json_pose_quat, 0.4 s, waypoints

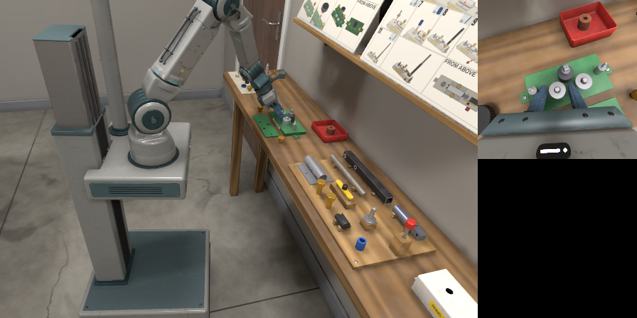R 530 269 34, 61 -4 -79, -5 -100 1, 43. Base. Camera 248 -942 679, 8 81 -58, 100 -6 6
{"arm": {"position": [0.530, 0.269, 0.034], "rotation": [0.014, 0.946, -0.021, 0.324], "gripper": 0.043}, "base": [0.000, 0.000, 0.000]}

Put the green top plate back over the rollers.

{"arm": {"position": [0.530, 0.269, 0.041], "gripper": 0.042}}
